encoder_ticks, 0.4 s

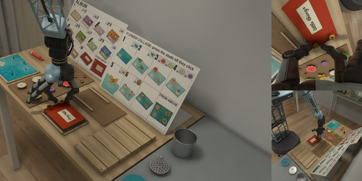R joints 11 63 20 93 -37 31 -107, 751 41 873, -1 0 -100, -74 67 1, 25, tips 0 -25 175, 30 125 157, 0 23 178, -30 125 157. Torso joints 702. Base. Camera 110 -757 1666, 67 45 -59, 61 -79 10
2179,2768,2281,3111,1630,2400,833,25,0,-25,175,30,125,157,0,23,178,-30,125,157,702,0,0,2048

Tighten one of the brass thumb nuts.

2256,2804,2393,3106,1467,2464,386,25,0,-26,175,30,124,157,0,23,178,-30,124,156,702,0,0,2048
